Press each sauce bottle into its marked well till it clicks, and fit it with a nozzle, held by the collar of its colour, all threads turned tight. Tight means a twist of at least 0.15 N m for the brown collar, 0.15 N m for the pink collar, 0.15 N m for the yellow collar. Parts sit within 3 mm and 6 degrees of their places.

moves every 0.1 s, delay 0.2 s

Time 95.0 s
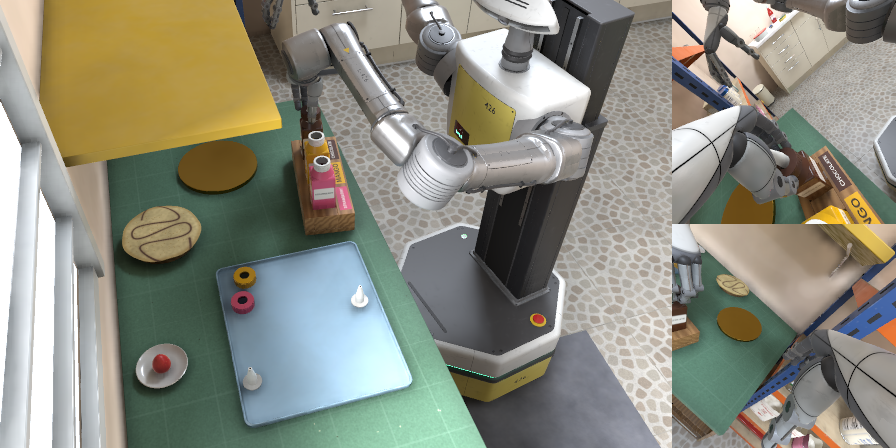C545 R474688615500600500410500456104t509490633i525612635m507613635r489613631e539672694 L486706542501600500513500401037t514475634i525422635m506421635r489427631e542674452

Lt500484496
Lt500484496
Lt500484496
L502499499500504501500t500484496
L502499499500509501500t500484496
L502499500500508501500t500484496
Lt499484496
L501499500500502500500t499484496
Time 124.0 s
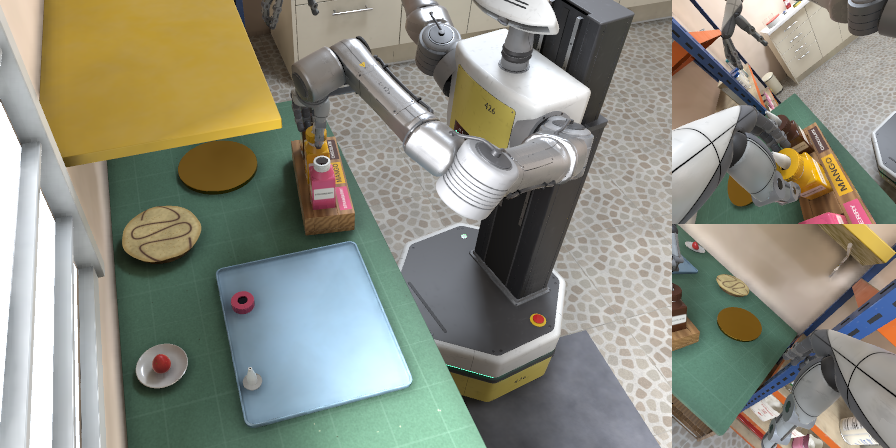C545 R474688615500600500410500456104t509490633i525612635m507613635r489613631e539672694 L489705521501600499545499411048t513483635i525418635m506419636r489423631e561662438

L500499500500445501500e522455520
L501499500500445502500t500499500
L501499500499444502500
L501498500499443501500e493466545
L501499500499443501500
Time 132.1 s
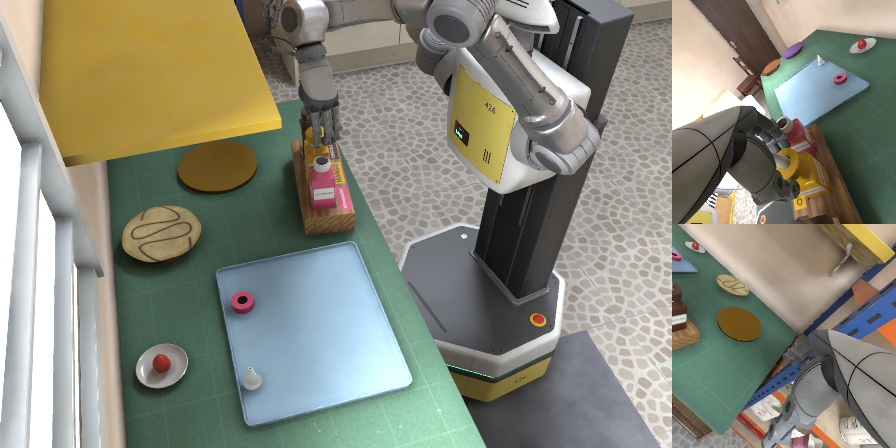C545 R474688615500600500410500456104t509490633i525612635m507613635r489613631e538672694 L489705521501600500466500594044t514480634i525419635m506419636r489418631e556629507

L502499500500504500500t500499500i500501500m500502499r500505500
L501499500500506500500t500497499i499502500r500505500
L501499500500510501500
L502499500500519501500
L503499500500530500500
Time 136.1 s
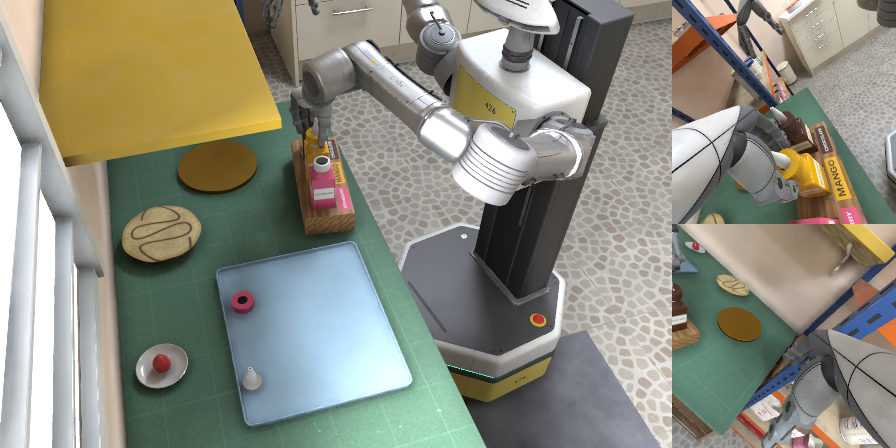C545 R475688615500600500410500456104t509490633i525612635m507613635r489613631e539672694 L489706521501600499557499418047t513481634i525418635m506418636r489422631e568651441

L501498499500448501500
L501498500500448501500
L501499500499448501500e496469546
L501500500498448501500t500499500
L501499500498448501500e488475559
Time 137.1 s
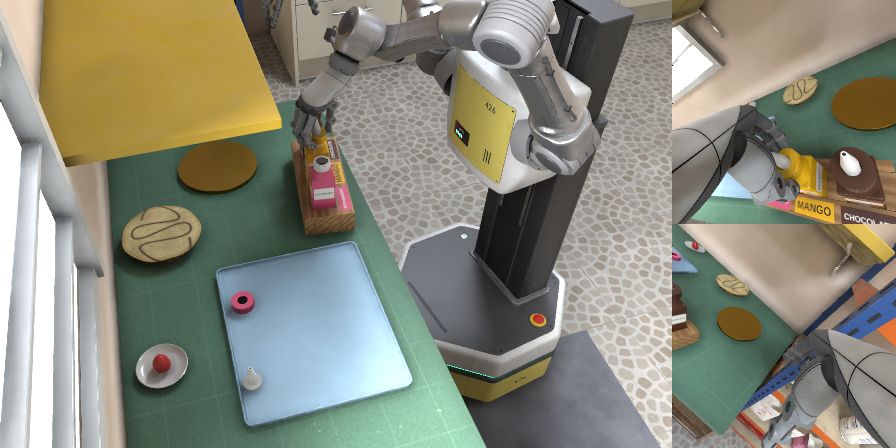C545 R474688615500600500410500456104t509490633i525612635m507613635r489613631e538672694 L489706521501600501561499579047t513481634i525418635m506417636r489417631e568622489

L501500499499449499500e475514546
L501499499499455499500
L501499500499464499500
L502499499499478499500
L502500499
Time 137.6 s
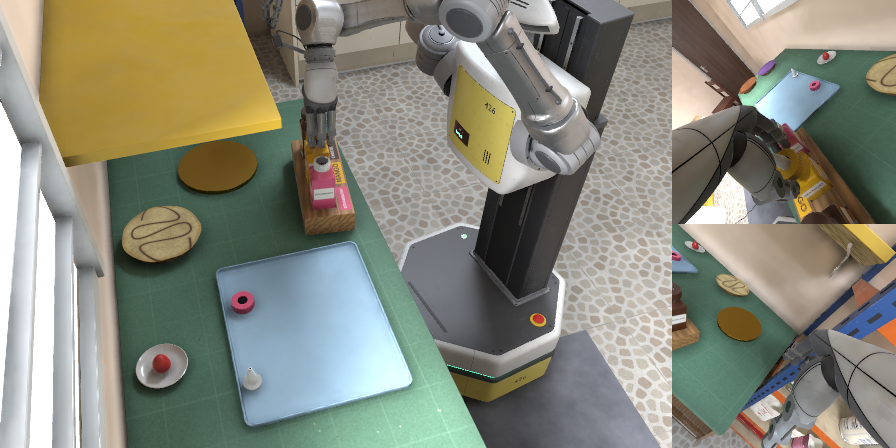C545 R474688615500600500410500456104t509490633i525612635m507613635r489613631e538673693 L489706521500600501479499598046t513481634i525418635m506417636r489417631e558628508

hold
hold
L501499500500501500500t500498500i500501500m500502500r500502500
L501499500500502500500t501495500i500505500m500505500r500505500
L501499500500503500500t501495500m500505500r500505500
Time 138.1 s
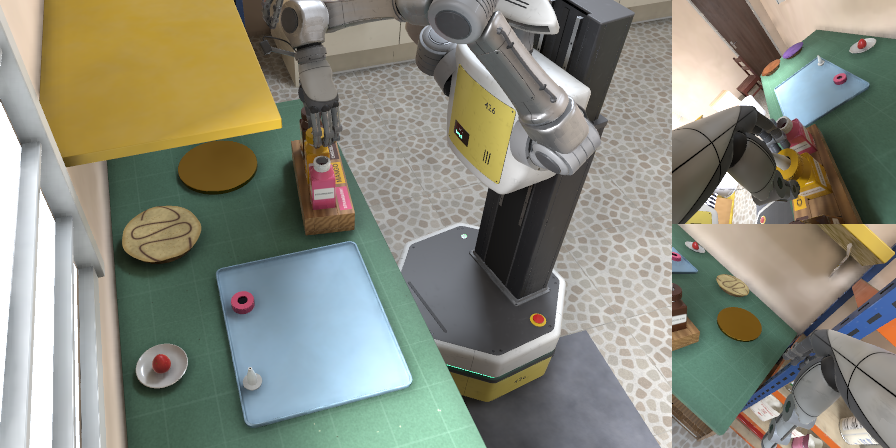C545 R474688615500600500410500456104t509490633i525612635m507613635r489613631e538673694 L489706521501600500466500594046t513480634i525418635m506417636r489417631e557629509

L502499500500504500500t501495500i500505500m500505500r500505500
L502499500500506500500t500498500i500501500m500501500r500505500
L502499500500510501500t500498499m500501499
L502499500501519501500
L502499500501530500500
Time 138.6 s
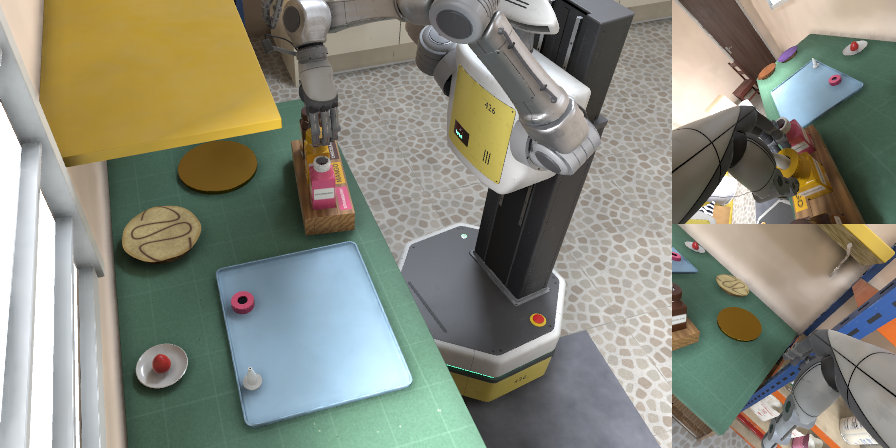C545 R474688615500600500410500456104t509490633i525612635m507613635r489613631e538673694 L489706521501600500474500597040t514477635i525421636m506421636r489425631e558628508

L502499500500542500500e519487473
L502499500500551501500
L503499500501556501500
L502499499501557500500e521500440
L501499499501557500500
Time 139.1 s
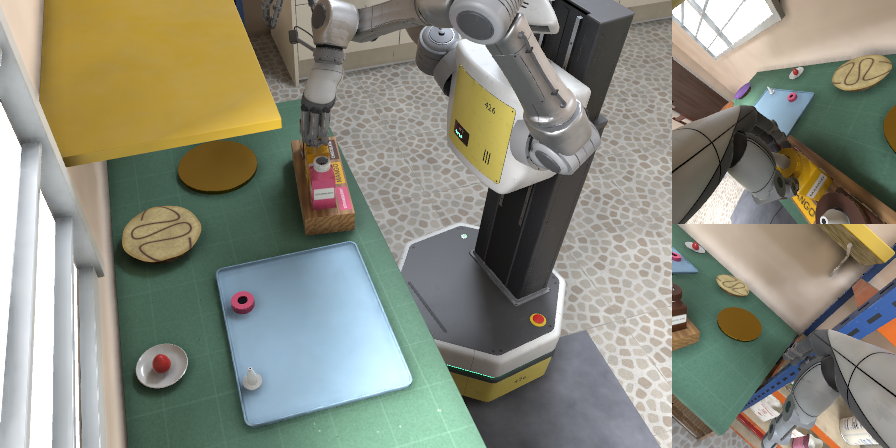C545 R474688615500600500410500456104t509490633i525612635m507613635r489613631e538672694 L489706521501600500542500591040t514477634i525421636m506421635r489426631e568622490

L501499499501557501500e516517434
L501499499502557501500
L501499499502557500500t500498500e509530440
L501499498502557500500t500498500
L501499499502557500500t500498500e491549448
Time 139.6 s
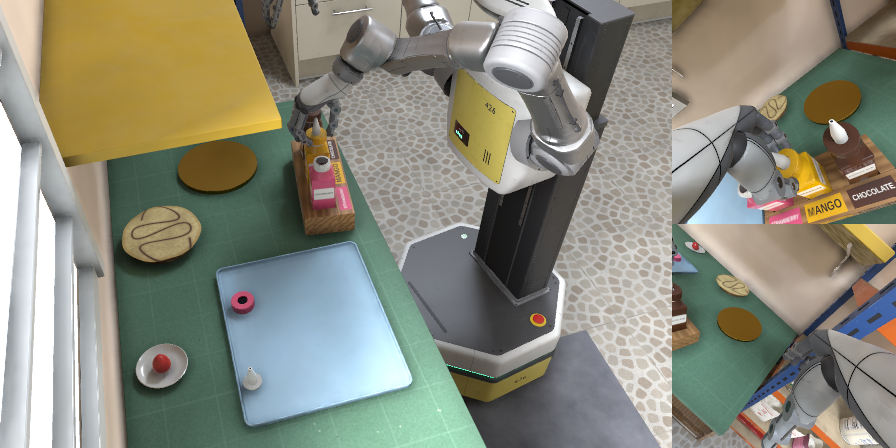C545 R474688615500600500410500456104t509490633i525612635m507613635r489613631e538672694 L489706521501600499600499510040t514477634i525421636m506421635r489426631e575631458

L501499500501557500500t500498500e474571448
L501500498501556500500t500498500e466574461
L500500497502549500500
L500500499502538499500
L501500500502522499500
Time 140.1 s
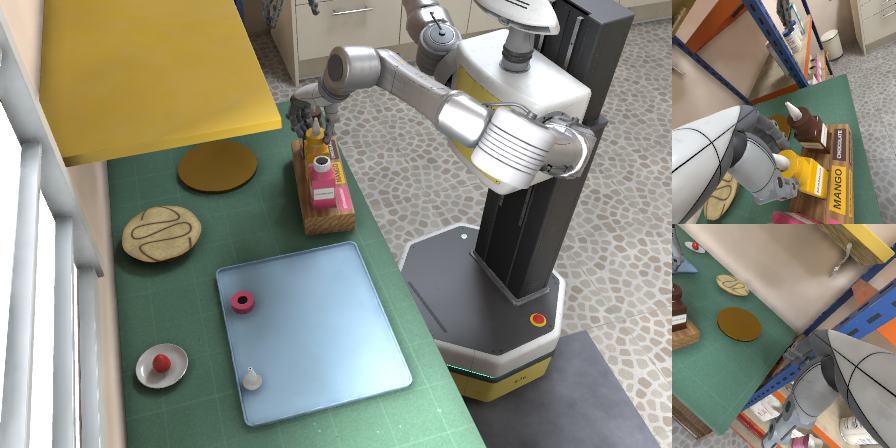C545 R474688615500600500410500456104t509490633i525612635m507613635r489613631e539673694 L489706521499600499560499420040t514478634i525422635m506421635r489426631e564660437

hold
hold
L502500500500500499500
hold
Lt500495499i500502499
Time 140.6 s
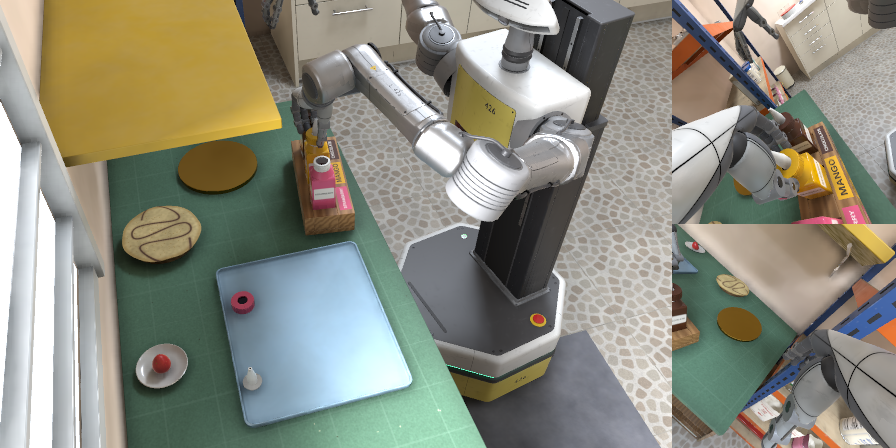C545 R474688615500600500410500456104t509490633i525612635m507613635r489613631e539673694 L489706521500600501537501407040t514478634i525422635m506422635r489426631e560666437

L501499499500501500500t501492499i500503499m500502500
L501499499500503500500t501492499
L502499500500505500500t501491498i499505499m500503499
L502499500500506500500t501490498i499506499
L501499500500507500500t501489498m500504499
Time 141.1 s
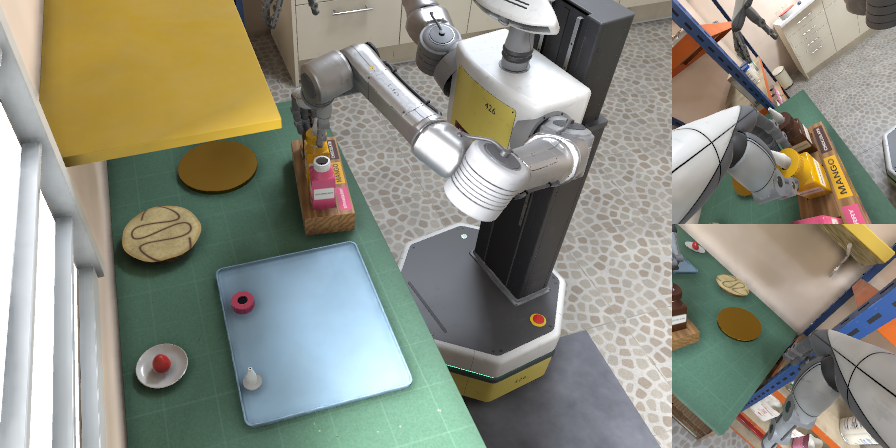C545 R474688615500600500410500456104t509490633i525612635m507613635r489613631e539673694 L489706521500600500534500406038t514476634i525422635m506422635r489426631e559667438

L501499500500508500500t501488498i500507499r500501500
L502499500500508500500t501488498
L501499500500507500500t501486497i499507499m500504499
L502499500500506500500t501486497i499508499
L502499500500506500500t501486497m500505499
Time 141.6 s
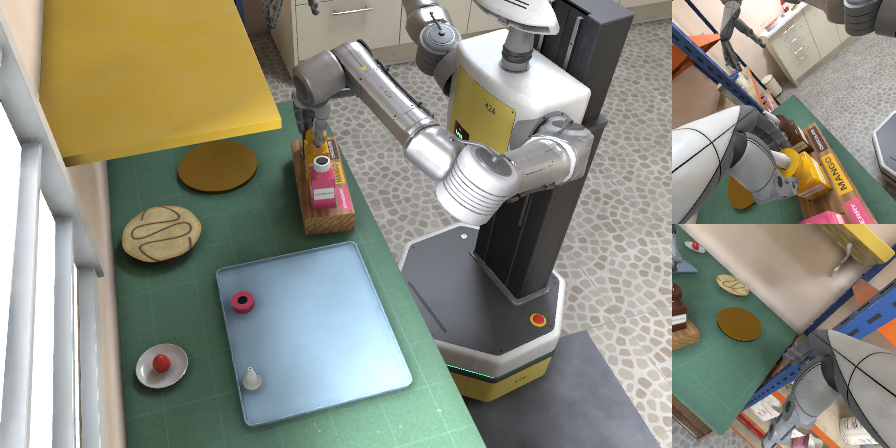C545 R474688615500600500410500456104t509490633i525612635m507613635r489613631e539673694 L489706521500600500521500402037t514476634i525422635m506422635r489427631e556670439

L501499500500506500500t501484497
L501499500500506500500t501483496i499509498e495501504
L502499500500506500500t501483496
L502499500500506500500t501483496
L502499500500505500500t501483496
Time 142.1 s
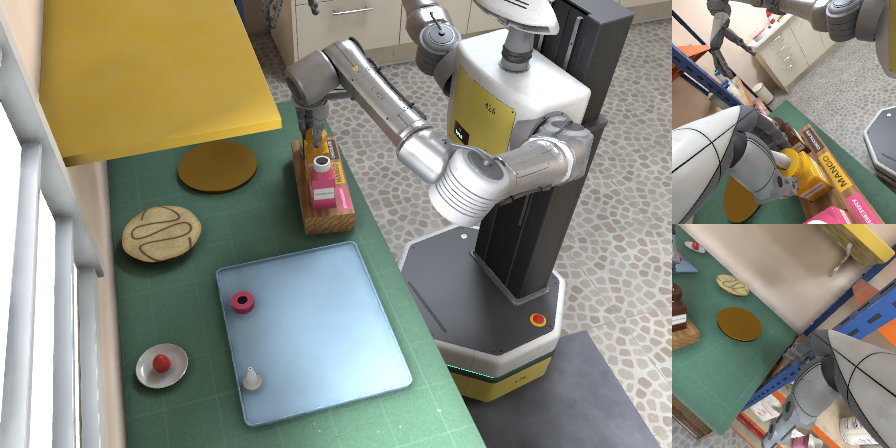C545 R474688615500600500410500456104t509490633i525612635m507613635r489613631e539672694 L489706521500600500510500401037t514476634i525423635m506423635r489427631e554671440

L501499500500503500500t501483496
L501499500500502500500t501483496
L502499500500502500500t501483496
L502499500500502500500t500483496
L502499500500502500500t500483496
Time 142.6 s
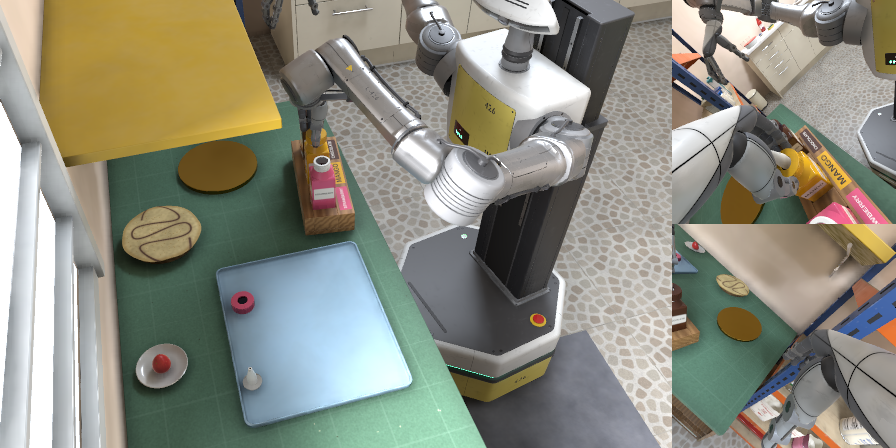C545 R474688615500600500410500456104t509490633i525612635m507613635r489613631e539672694 L489706521501600500504500400037t514476634i525423635m506423635r489427631e552672441

L502499500500504500500t500483496
L502499500500505500500t500483496
L501499500500504500500t500483496
Lt500483496
L502499500t500483496
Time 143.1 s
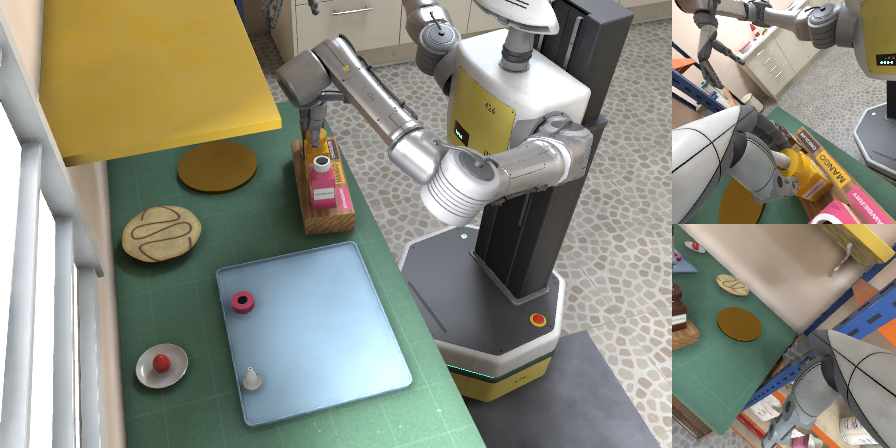C545 R474688615500600500410500456104t509490633i525612635m507613635r489613631e539672694 L489706521501600500497500400037t514476634i525423635m506423635r489427631e551673442

Lt500483496m500505498
Lt500488498i499506499m500504499
L502499500500499500500t500496500i500502500m500501500
L502499500500498500500t500501500i500499500m500499500
L501499499500497501500r500499500
L501500499500495501500i500499500m500499500r500498500
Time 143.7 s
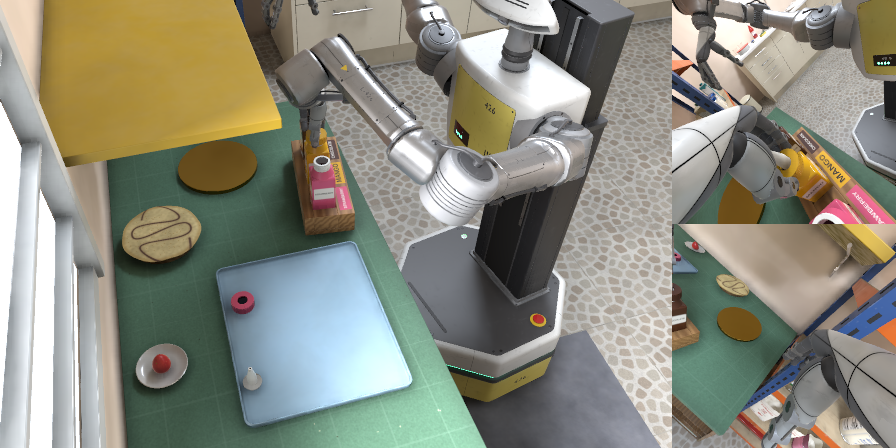C545 R474688615500600500410500456104t509490633i525612635m507613635r489613631e539672694 L489706521501600500498500400039t514478634i525422636m506422635r489427631e551673442

L502499499500489500500t500500499i500499500m500499500
L502499500500482500500t500502500i500497500m500497500r500496500e514488493
L502499500500469500500t499503500i500497500m500497500
L502499500499457500500
L502498500500451500500r500496500e533459499
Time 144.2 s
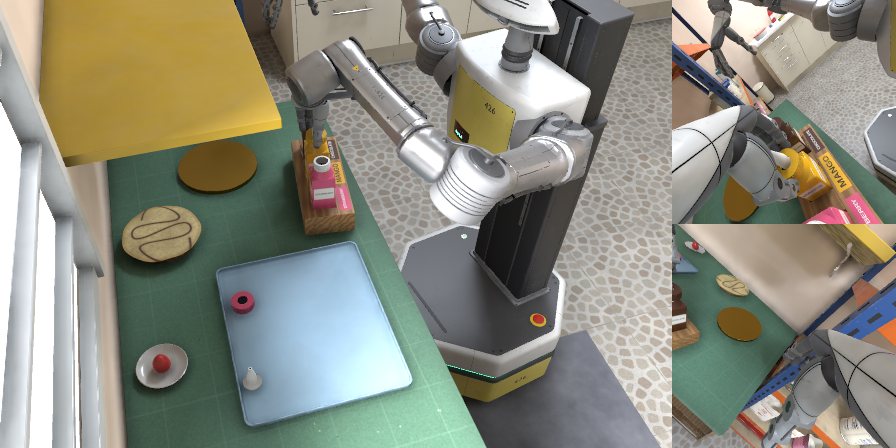C545 R474688615500600500410500456104t509490633i525612635m507613635r489613631e539672694 L489706521501600500526500404045t514480634i525419635m506419635r489423631e557668438

L502498500500450501500r500494500
L501499500500449501500
L501499500500449501500
L500499499500449501500
L501499499499450501500
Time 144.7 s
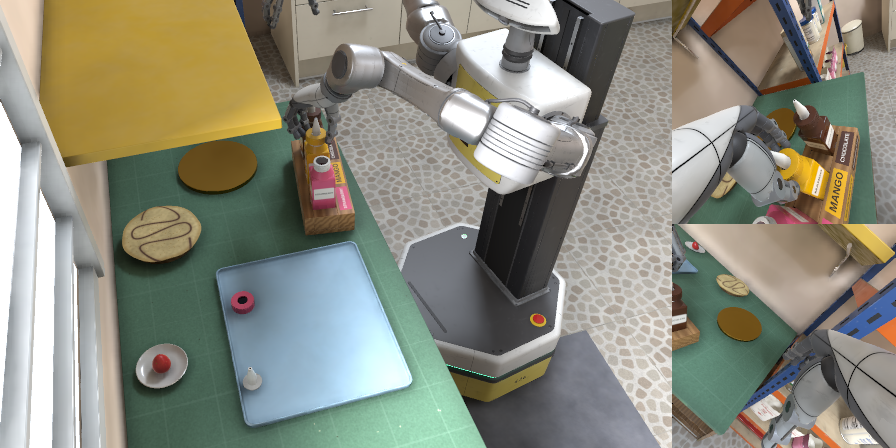C545 R474688615500600500410500456104t509490633i525612635m507613635r489613631e539672694 L490706521502600501592498461047t513481634i525418635m506418635r489417631e570647443

L501499500499450501500e490471542
L501499500498450501500
L501499500498457501500
L501499500499466500500
L501499499499480500500
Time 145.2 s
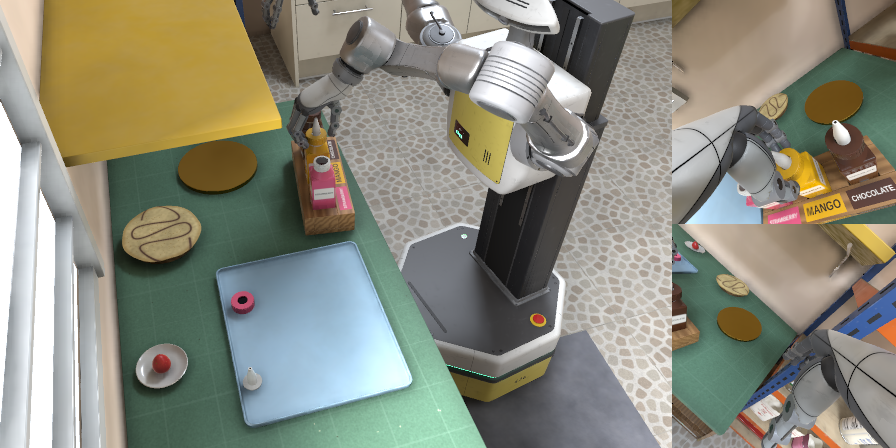C545 R474688615500600500410500456104t509490633i525612635m507613635r489613631e538672694 L489706521500600501589499545047t513481634i525418635m506418635r489417631e567633463

hold
hold
hold
L502499500500501500500t500498500i500502500m500502500r500502500
L502499501500502500500t501495500i500505500m500505500r500505500e501499501
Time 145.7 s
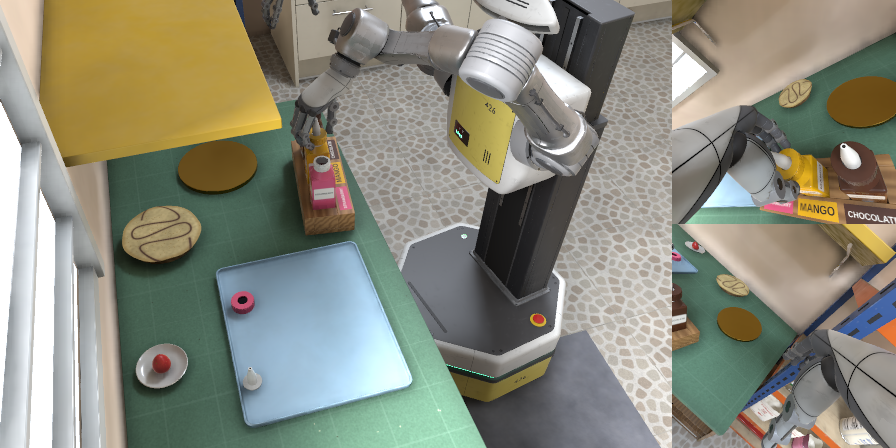C545 R474688615500600500410500456104t509490633i525612635m507613635r489613631e538672694 L489706521500600500580500560047t513481634i525418635m506418635r489417631e565632468

L502499500500503500500t501495500i500505500r500505500
L502499500500504500500t501496500i500505500m500505500r500505500
L502499499500506500500t501496500i500501500m501500500r500505500
L502499500500510500500t500499500i500502500m500501500r500505500
L501499500500519500500
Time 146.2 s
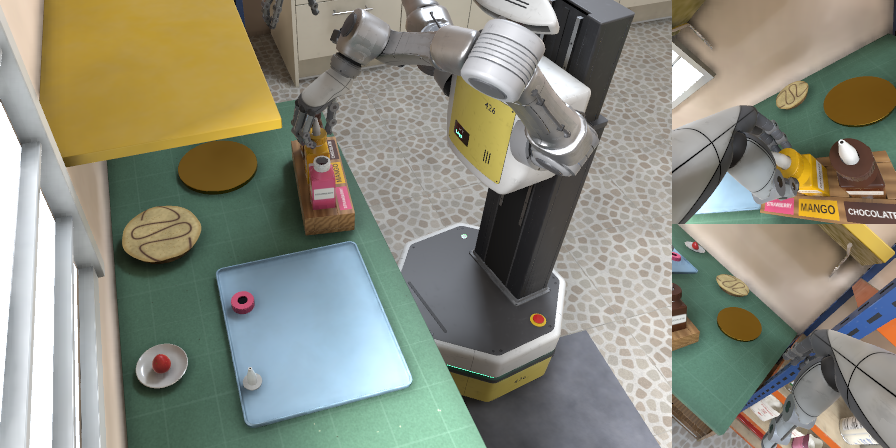C545 R474688615500600500410500456104t509490633i525612635m507613635r489613631e538672694 L489706521501600500584499555039t514477634i525422636m506422636r489424631e566632467

L501499499501530500500m500502499r500502500
L501499499501542500500e510521459
L502499499501550500500m500501499
L502499500501555501500
L502499500501556501500m500501500
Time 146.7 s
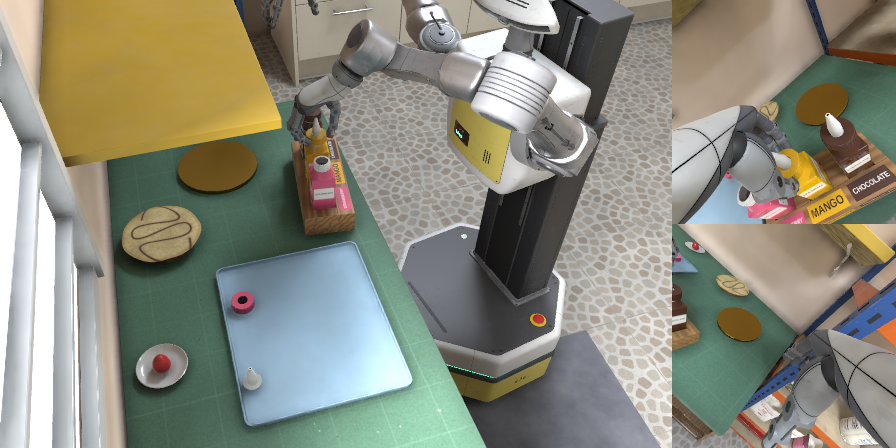C545 R474688615500600500410500456104t509490633i525612635m507613635r489613631e539672694 L489706521501600499600499498040t514478634i525422636m506422635r489427631e570640450

L502499499501555500500
L502499499501553500500
L501500500502547500500
L501500499502538499500e476533497
L502500499501523499500t500497499i499503499m500502499r500501500
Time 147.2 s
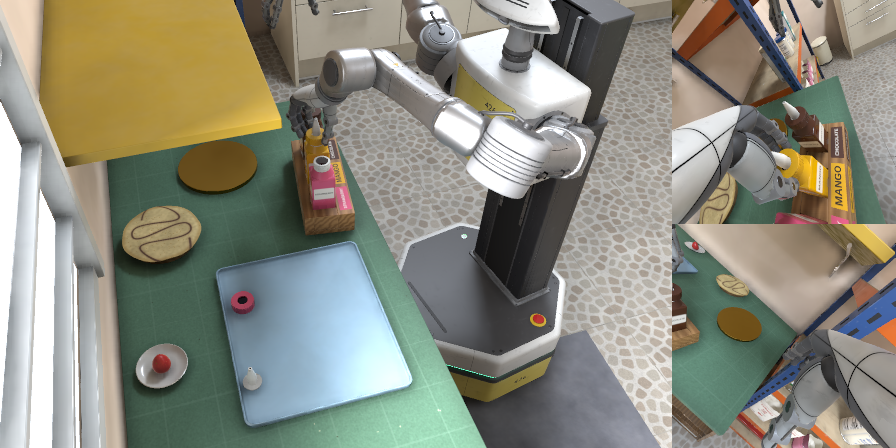C545 R474688615500600500410500456104t509490633i525612635m507613635r489613631e539672694 L489706521500600499556500417040t514478634i525422636m506422636r489427631e564659437

hold
L503499500500502500500m500502500r500501500
hold
L502499500
Lt500496500
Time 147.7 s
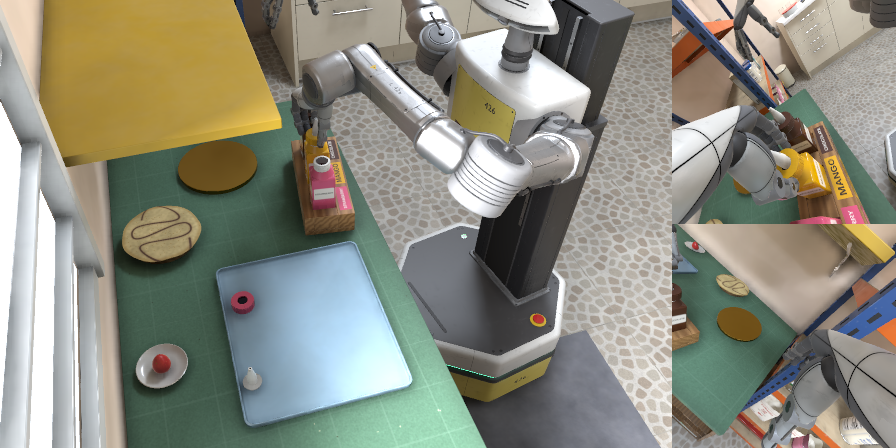C545 R474688615500600500410500456104t509490633i525612635m507613635r489613631e539672694 L489706521500600501537501407039t514477634i524422636m506422636r489428631e561664437

L502499500500501499500t501490499i500506499m500504499
L502499500500502500500t501484497i500509498m500505498
L501499500500504500500t501482496i500511498m500506498
L502499500500506500500t501482496
L502499500500506500500t501483496
L502499500500504500500t501483497
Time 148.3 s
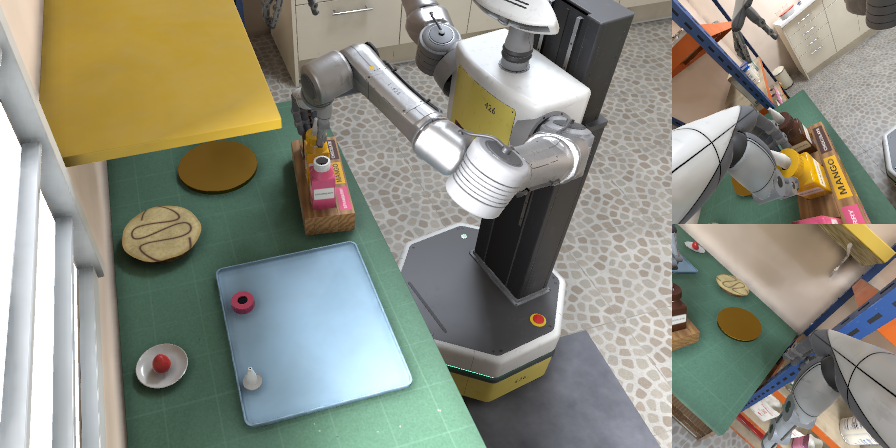C545 R474688615500600500410500456104t509490633i525612635m507613635r489613631e539672694 L489706521500600500534500406037t514476634i525423635m506423635r489428631e559666438

L502499500500498500500t501483497
Lt501483496
Lt501483496
Lt501483496
Lt501483496
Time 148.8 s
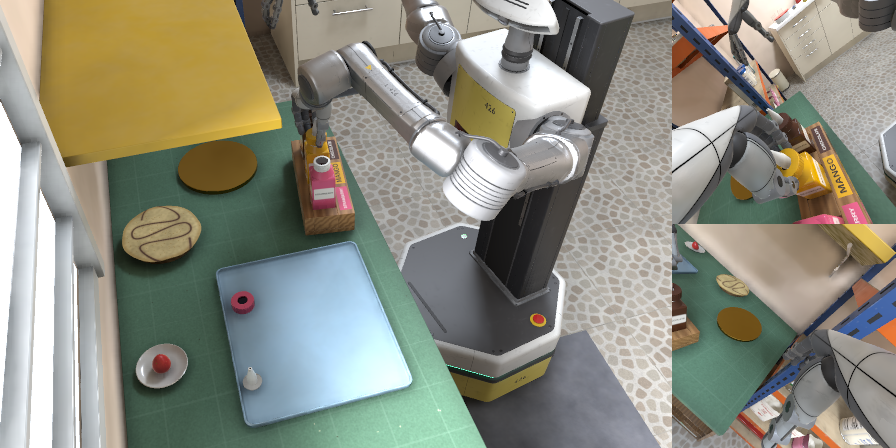C545 R474688615500600500410500456104t509490633i525612635m507613635r489613631e539672694 L489706521500600500532500405037t514476634i525423636m506423635r489428631e559666438

L502499500500502500500t501483496
L502499500500505500500t501483496
L502499500500507500500t501483496
L502499500500508500500t501483496
L502499500500508500500t501483496
L502499500500508501500t501483496
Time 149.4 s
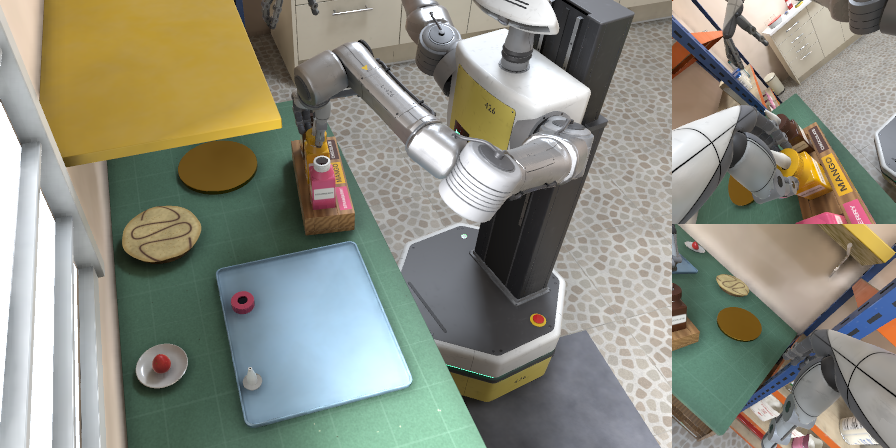C545 R474688615500600500410500456104t509490633i525612635m507613635r489613631e539672694 L489706521500600500524500403037t514476634i525423636m506423635r489428631e557668438

L502499500500508501500t501483496
L502499500500508500500t501483496
L502499500500508500500t500483496m501505499
L501499500500508500500t500483496
L501499500500509500500t500483496
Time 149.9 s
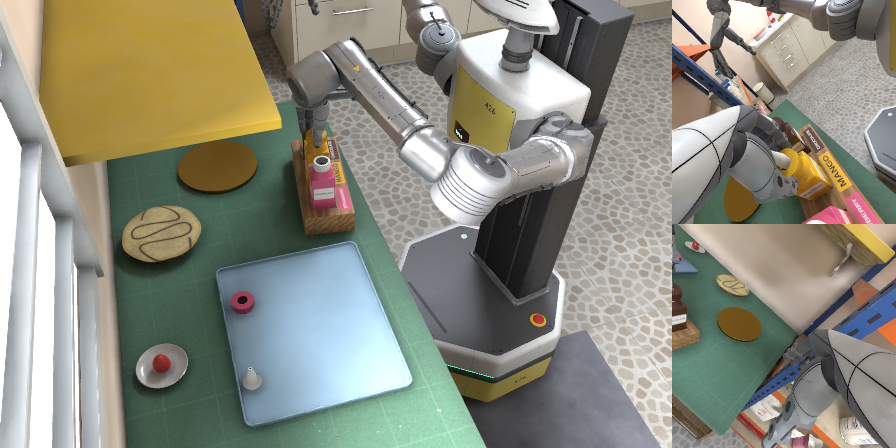C545 R474688615500600500410500456104t509490633i525612635m507613635r489613631e539672694 L489706521500600500510500401036t514476634i525423636m505423635r489428631e554671440

L501499500500509500500t500483496e493502506
L501499500500507500500t500483496
Lt500483496
L501499500500500500500t500483496
Lt500483496
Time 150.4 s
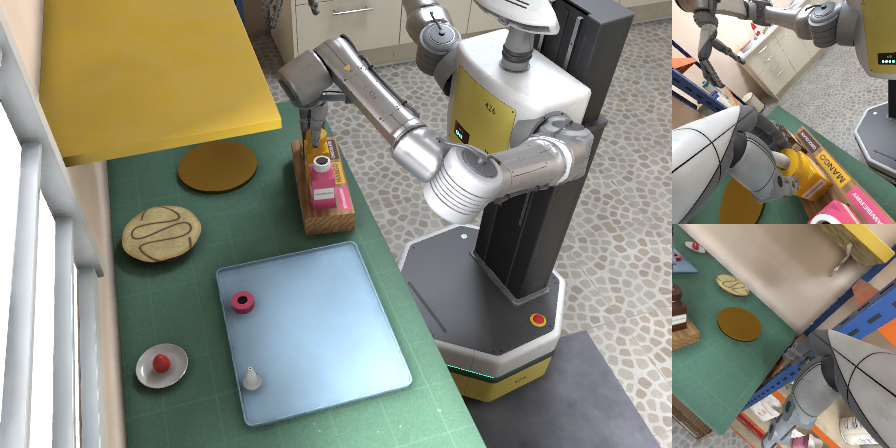C545 R474688615500600500410500456104t509490633i525612635m507613635r489613631e539672694 L490706521500600500499500400036t514476634i525423636m506423635r489428631e552672441

Lt500483496
Lt500483496
Lt500483496
Lt500484497
Lt500492498i499505499m500503499
L501498500t500501500i500499500m500500501
Lm500499500r500499500
L501497499i500499500m500499500
L502492499500497500500t500500499i500499500m500499499r500498500
L502485500500492501500t500501500i500499500m500498500r500498500
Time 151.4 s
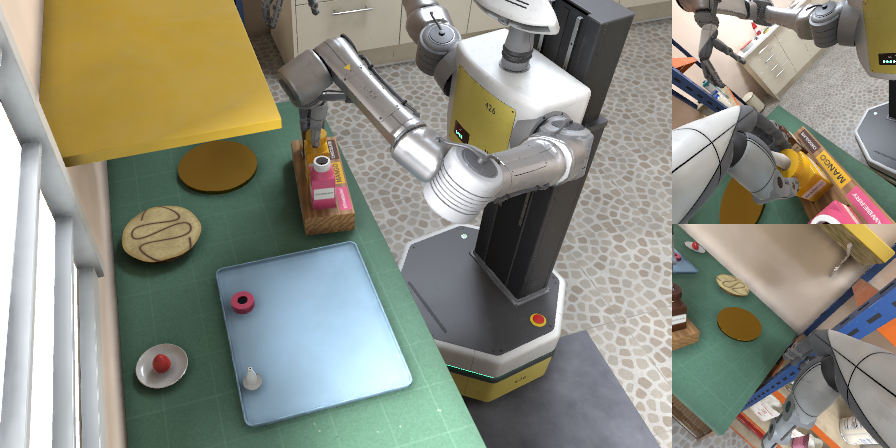C545 R474688615500600500410500456104t509490633i525612635m507613635r489613631e539672694 L489706521500600500500500400040t514478634i525422636m506422636r489428631e552671441

L502474500500486501500t499505500i500495500m500494500r500494500
L502464499500480500500t499506500i500493500r500489500e515473502
L498463490500477500500i500495500r500489500e518472501
L492470477500476500500e520478497
L487483460500477500500m501500500e521489490
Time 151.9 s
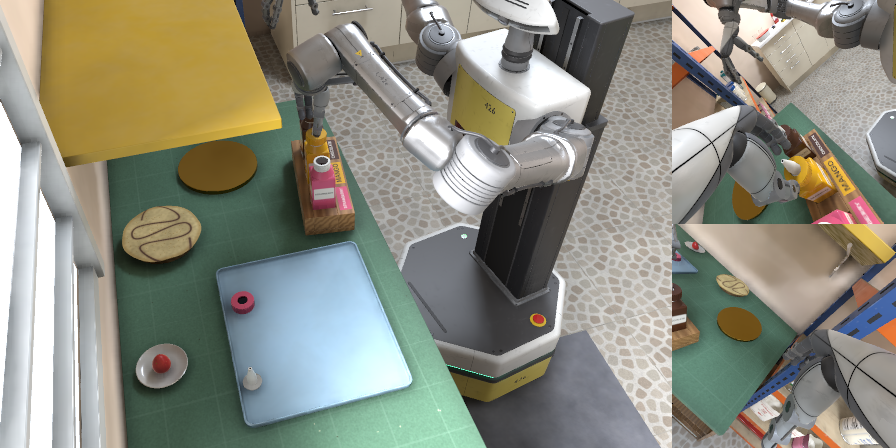C545 R474688615500600500410500456104t509490633i525612635m507613635r489613631e539672694 L489694520500600500523500403051t513483634i525416636m506415636r489419632e559661441

L486496447500477501500e523497484
L487506440500476501500e524503481
L489512438500476500500e523506481
L489516439500477500500e521507483
L490519440499477501500e520506485
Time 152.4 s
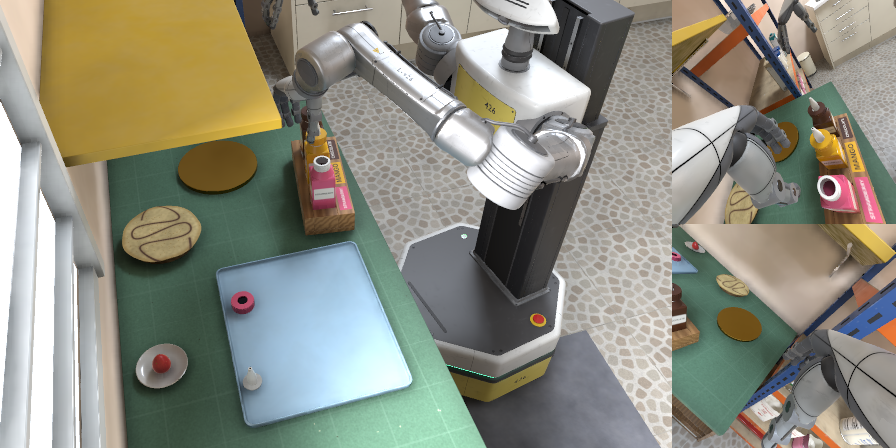C545 R474688615500600500410500456104t509490633i525612635m507613635r489613631e539672694 L482690496500600501562501422052t513484634i525415636m507415636r489414631e571659433

L490521440499477501500
L491522441499476500500
L491523441499476500500
L491523441499477500500
L491523441499477501500e507508493
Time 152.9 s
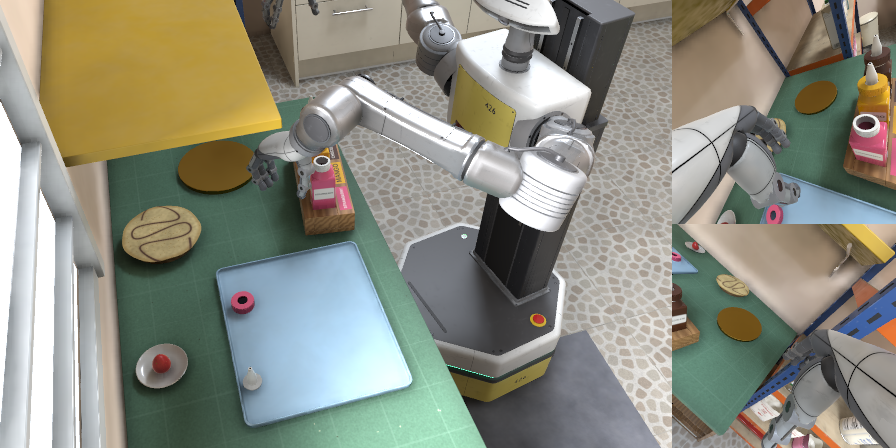C545 R474688615500600500410500456104t509490633i525612635m507613635r489613631e539672694 L475700465500600501589500455052t513484634i525415636m507415636r489414631e581663425

L490524441499476501500e504507495
L490524441499476501500e499509496
L490524441499477500500e495511497
L491524441499477500500e492511498
L490524441499476501500e488513499
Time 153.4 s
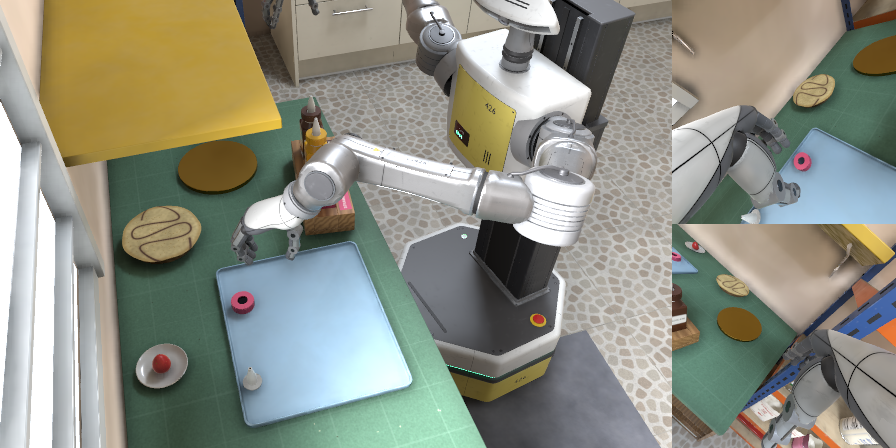C545 R474688615500600500410500456104t509490633i525612635m507613635r489613631e539672694 L469712434500600501600500496052t513484634i525415636m507415636r489414631e582668423

L490525442499476501500e484514501
L490525443499476500500e480514504
L492521450499480500500
L493516461499486500500
L496510476499492501500
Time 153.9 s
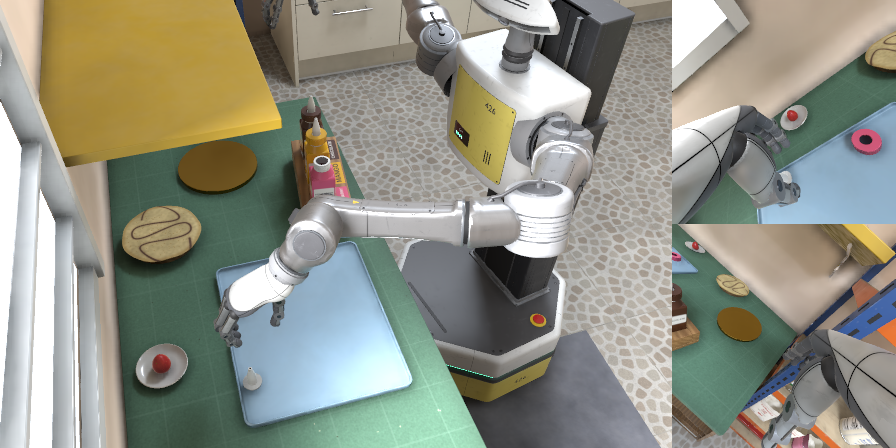C545 R474688615500600500410500456104t509490633i525612635m507613635r489613631e539672694 L463725404500600501592499538052t513484634i525415636m507415636r489414631e575674423

hold
hold
L501499501499500500500
hold
L501501500t500498501i500503500m500503500r500502500
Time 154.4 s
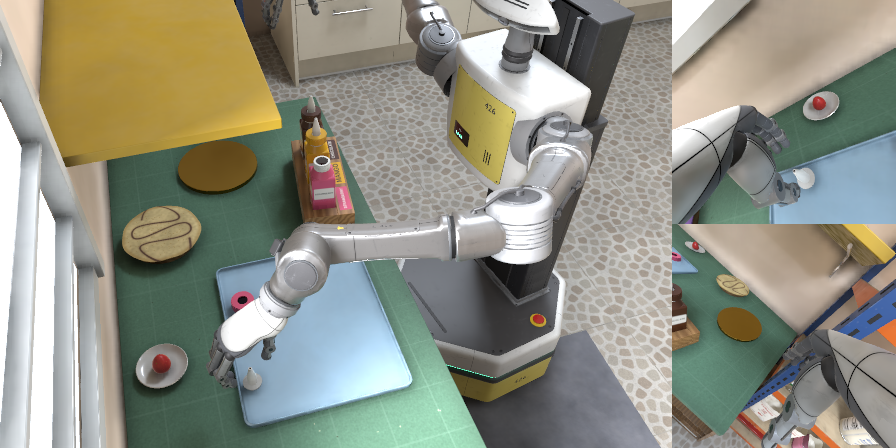C545 R475688615500600500410500456104t509490633i525612635m507613635r489613631e539672694 L461729395499600500588500547052t513484634i525415636m507415636r489414631e572677424

L501504500t501495501i500506500m500506500r500505500
L502507500499500499500r500505500
L503511500t501495500i500506500m500506500r500505500
L503514500t501495500i500506500m500506500r500505500
L503515500t501495500i500506500m500506500r500505500
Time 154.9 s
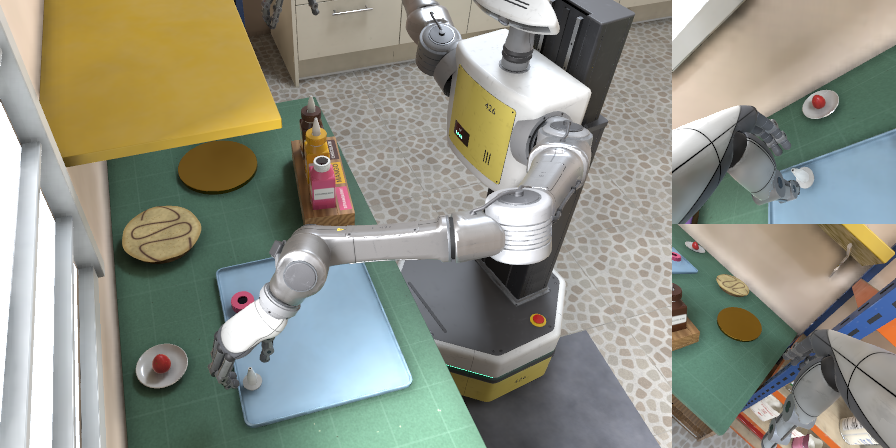C545 R474688615500600500410500456104t509490633i525612635m507613635r489613631e539672694 L462731395500600499588500547042t514479634i525421636m507421636r489419631e572678423

L502514501t501495500i500506500m500506500r500505500
L502513500t501495500i500506500m500506500r500505500
L502511500t501495500i499506500m500506500r500505500
L501508500t501495500i499506500m500506500r500505500
L501504500t501495500i500506500m500506500r500505500
